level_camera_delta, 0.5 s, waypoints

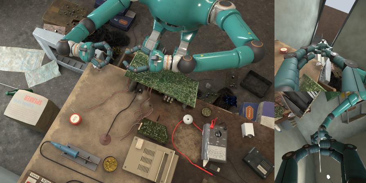R -118 878 534, 95 -14 -29, 23 -32 92, 0, tips 0 -10 129, 12 6 130, -12 5 130. L -43 830 497, -98 8 18, 15 -31 94, 28, tips 0 23 146, 12 -22 147, -12 -22 147. Camera 1766, -1 92 39, 100 1 0

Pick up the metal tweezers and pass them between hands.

R559496484497490504500t500504498i500497498m500496498 L500500500500500500501t500500500i500500499m500500499
